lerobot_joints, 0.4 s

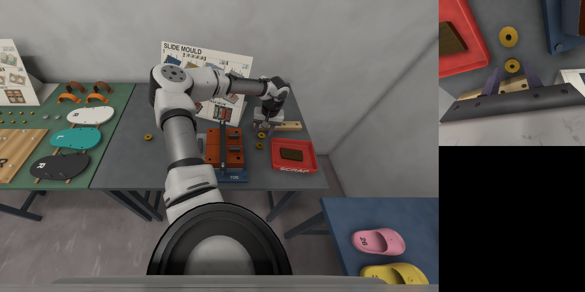R joints -23 100 109 95 -98 -71 -59, 742 -191 20, 1 1 -100, 16 99 1, 48. Torso joints 648. Base. Head 0 54. Camera 243 0 609, 58 0 -81, 0 -100 0
{"j1.pos": -23.5, "j2.pos": 99.9, "j3.pos": 109.1, "j4.pos": 94.8, "j5.pos": -98.3, "j6.pos": -70.5, "j7.pos": -59.4, "grip.pos": 43, "t1.pos": 647.9, "forward.pos": 0.0, "left.pos": 0.0, "turn_left.pos": 0.0, "pan.pos": 0.1, "tilt.pos": 54.4}

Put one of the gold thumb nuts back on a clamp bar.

{"j1.pos": -22.6, "j2.pos": 98.9, "j3.pos": 111.3, "j4.pos": 94.0, "j5.pos": -97.3, "j6.pos": -68.4, "j7.pos": -59.5, "grip.pos": 43, "t1.pos": 647.7, "forward.pos": 0.0, "left.pos": 0.0, "turn_left.pos": 0.0, "pan.pos": -0.1, "tilt.pos": 54.3}
